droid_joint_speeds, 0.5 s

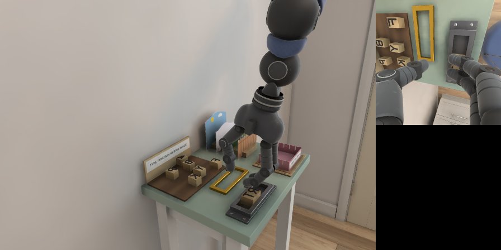R joints 125 21 -120 139 -57 -6 17, 546 -26 66, 26 9 -96, -96 -9 -27, 35, tips 0 -30 176, 15 28 178, -15 28 178. Torso joints 572. Camera 215 443 409, 69 -63 -36, -69 -72 -5

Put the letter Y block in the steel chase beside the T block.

[-0.06, 0.08, -0.05, -0.35, 0.06, 0.11, -0.36, 0.80, 0.000, 0.004, -0.001, 0.000, -0.005, 0.000, 0.000, -0.004, 0.000, 0.000]
